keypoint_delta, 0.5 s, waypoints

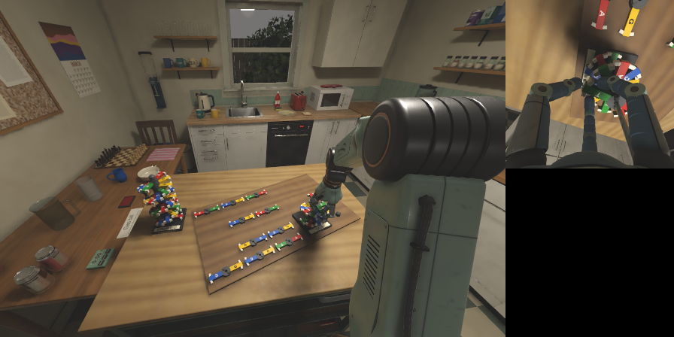R 284 535 466, 1 100 1, -12 0 99, 27, tips 0 -22 146, 19 10 145, -19 10 145. Base. Head -25 35. Camera 1573, 0 57 82, 100 0 0

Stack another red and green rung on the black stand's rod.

R491473490503501494496501506t500497501i503502501m497502502 B500500500 E501500
